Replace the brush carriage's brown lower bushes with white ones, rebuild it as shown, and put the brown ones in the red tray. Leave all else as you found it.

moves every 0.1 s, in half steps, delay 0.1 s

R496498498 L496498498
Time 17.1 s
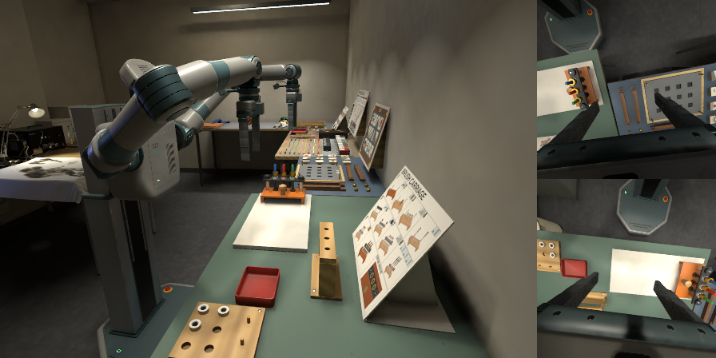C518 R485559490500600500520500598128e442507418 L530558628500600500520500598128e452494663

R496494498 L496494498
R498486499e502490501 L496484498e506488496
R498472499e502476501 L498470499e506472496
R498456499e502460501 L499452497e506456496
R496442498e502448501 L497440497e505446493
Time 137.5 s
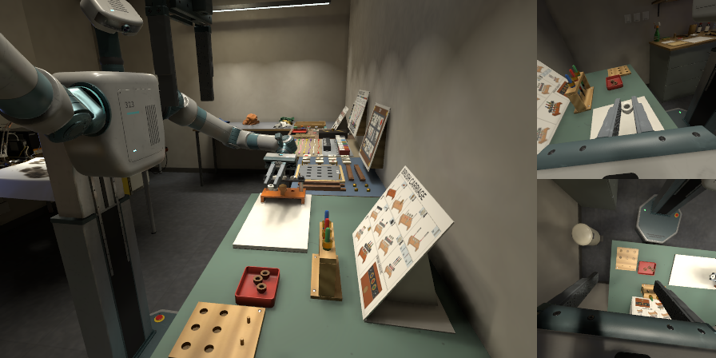C518 R467510380500600500521500598128e403473332 L501593512471539413405500532024e454566623

L550498641500492500500
L550500643500492500500
L550498643500492500500
L549500641500492500500
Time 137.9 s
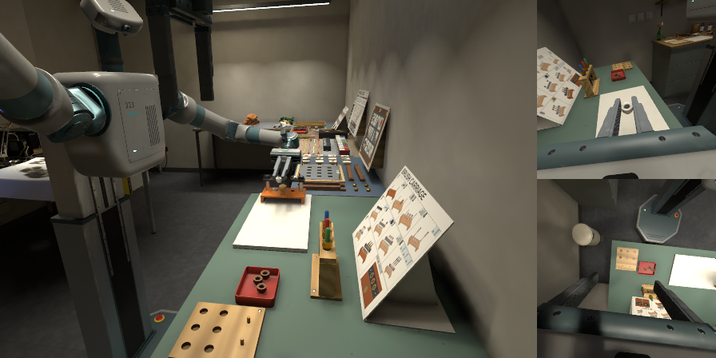C518 R467510380500600500521500598128e404473332 L509593535475539411404500527024e449559630

L549498641500492500500
L549500641502492501500
L550498641502492501500
L549500639502492501500
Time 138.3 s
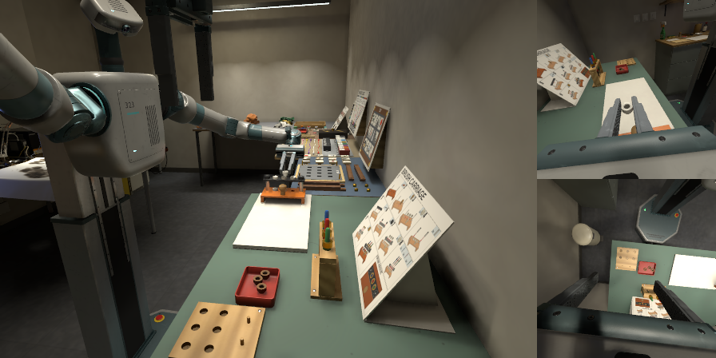C518 R467510380500600500521500598128e404473332 L517593558479538410403500523024e447555633

L548506636500492500500
L546518627500492500500
L537546601
L525574571499496502500
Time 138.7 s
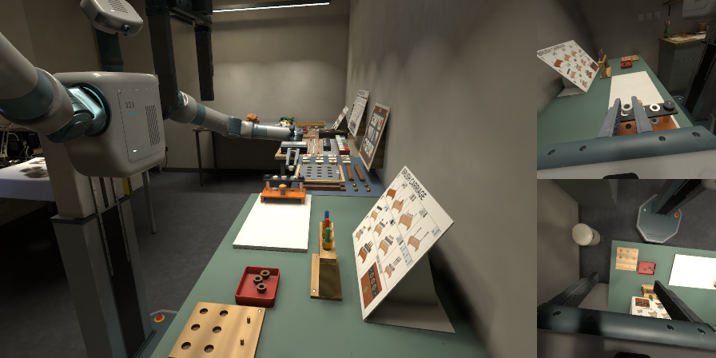C518 R467510381500600500521500598128e404473332 L525594580483538409402500518024e451554631

L512596535497498501500
L503602508
L499588493497500501500
L496568488
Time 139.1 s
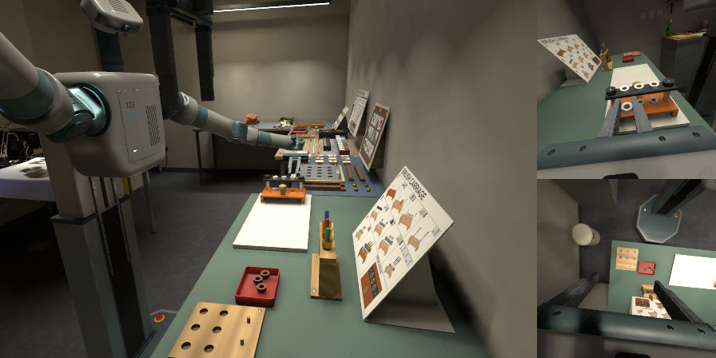C518 R467510381500600500521500598128e404473332 L527608586485536408401500516024e459560623

L495542491
hold
hold
hold
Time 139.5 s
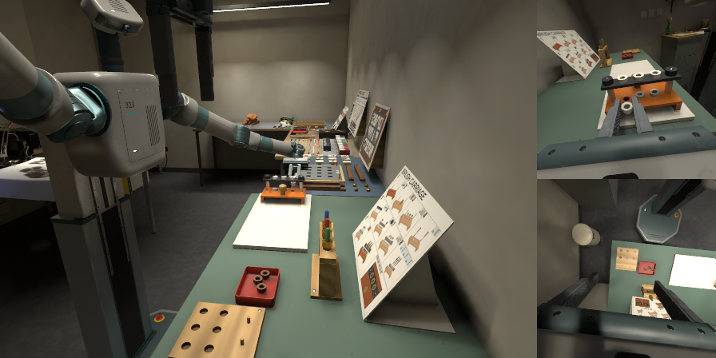C518 R467510380500600500521500598128e403473332 L527616585484535408401500517024e462564618

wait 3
L497496497
L498496495
hold
hold
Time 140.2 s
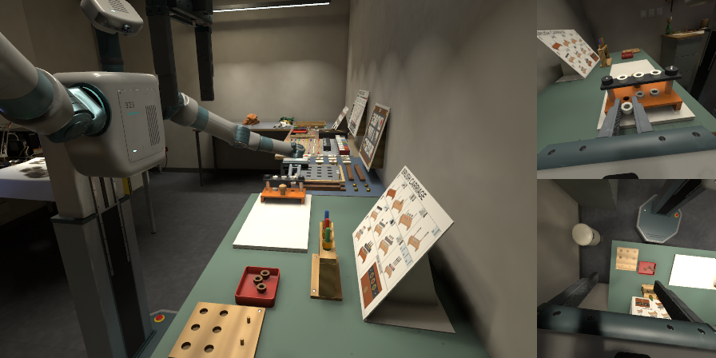C518 R467510380500600500521500598128e403473332 L527616585484536408401500517024e462564618

hold
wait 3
L494498483
L492500467e485500511
L490500455e479502515
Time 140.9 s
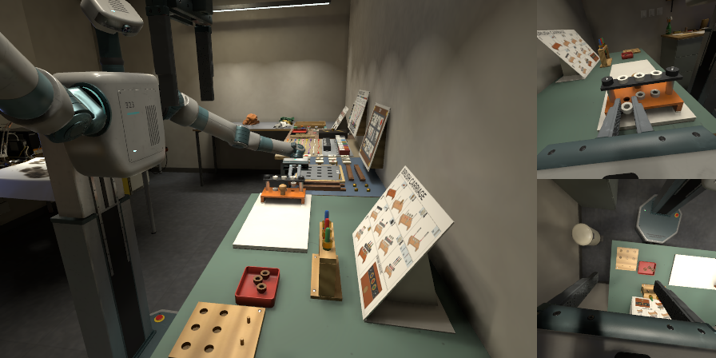C518 R467510380500600500521500598128e404473332 L527616584484536408401500517024e461564618

L489500452
L490500455
L491498459
L491498464
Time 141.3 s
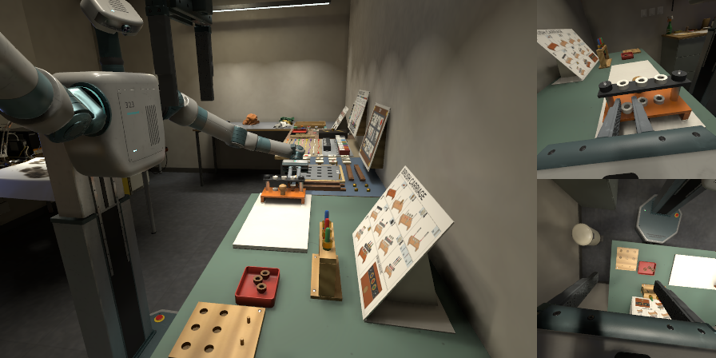C518 R467510380500600500521500598128e403473332 L526616576484536408401500517024e458565621

L491496468
L495496476
hold
L498502495
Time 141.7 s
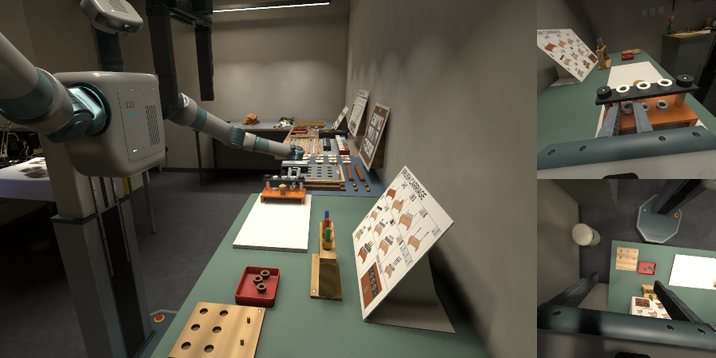C518 R467510380500600500521500598128e403473332 L525616572484536408401500517024e455566622

L499506497
L498508499
L498508499
hold
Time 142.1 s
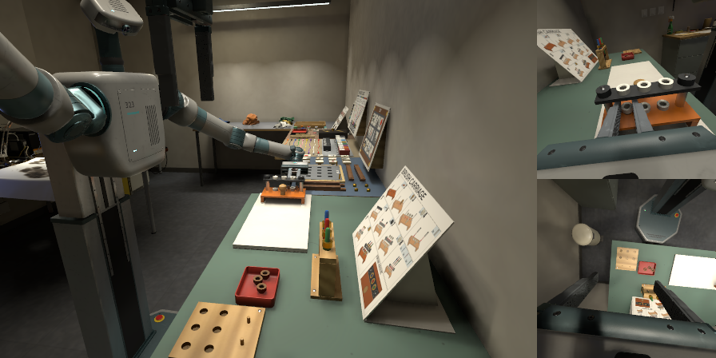C518 R467510380500600500521500598128e403473332 L525617572484535408401500517024e455566622

hold
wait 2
L498502499
L498504499
hold
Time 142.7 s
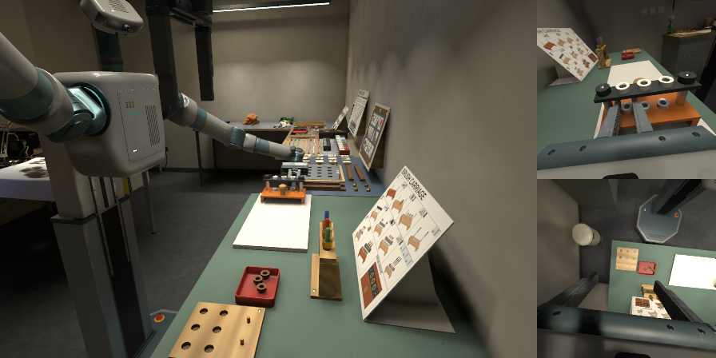C518 R467510380500600500521500598128e403473332 L525618572484536408401500517024e456567621

L496502498501500498510
L496500498501500498504
hold
hold
